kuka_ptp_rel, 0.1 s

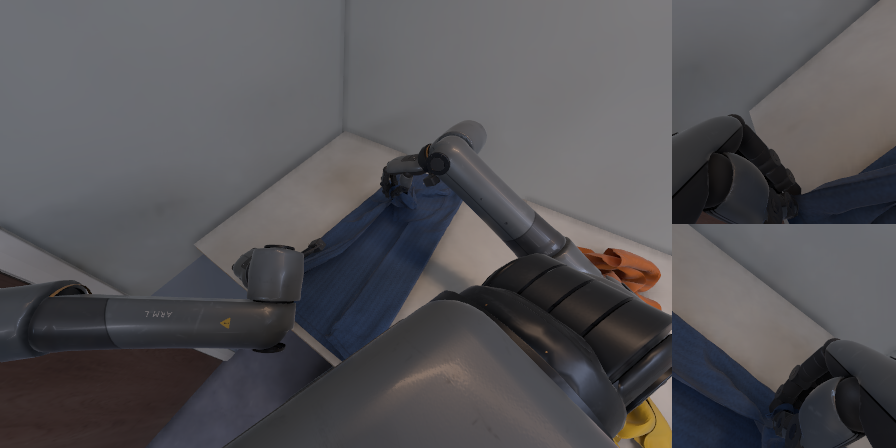R joints -23 52 26 132 64 -75 -3, 428 -417 901, 0 -1 -100, 96 29 0, 0, tips 16 47 120, 25 58 125, 6 59 125, -13 52 121. L joints 78 34 -95 134 44 -105 139, 388 -24 861, 0 0 -100, -94 -35 0, 0, tips 15 -40 123, 24 -51 125, 6 -51 124, -13 -48 121. Torso joints 602. Base. Head -31 52. Camera 115 -39 1350, 53 -32 -78, -52 -85 0

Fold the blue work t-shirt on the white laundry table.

R: PTP_REL {A1 1.80, A2 1.06, A3 -0.70, A4 -1.09, A5 0.35, A6 -0.34, A7 0.61}
L: PTP_REL {A1 0.06, A2 0.22, A3 0.22, A4 0.09, A5 0.15, A6 0.00, A7 -0.20}
